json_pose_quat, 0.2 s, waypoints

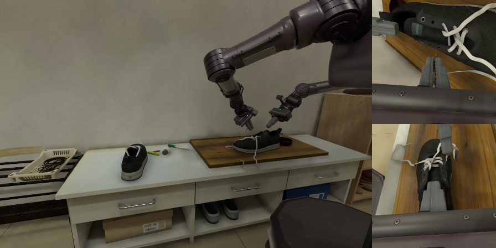R 494 -3 556, -8 77 -64, 100 10 0, 0. L 515 99 542, 19 -62 -76, -13 75 -65, 3. Base. Camera -331 704 808, 94 -25 -25, -25 -97 2
{"right": {"position": [0.494, -0.003, 0.556], "rotation": [0.316, -0.609, -0.670, -0.284], "gripper": 0.000}, "left": {"position": [0.515, 0.099, 0.542], "rotation": [0.065, -0.092, 0.933, -0.341], "gripper": 0.003}, "base": [0.000, 0.000, 0.000]}

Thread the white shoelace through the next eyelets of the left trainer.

{"right": {"position": [0.493, -0.003, 0.556]}, "left": {"position": [0.513, 0.096, 0.535], "gripper": 0.004}}
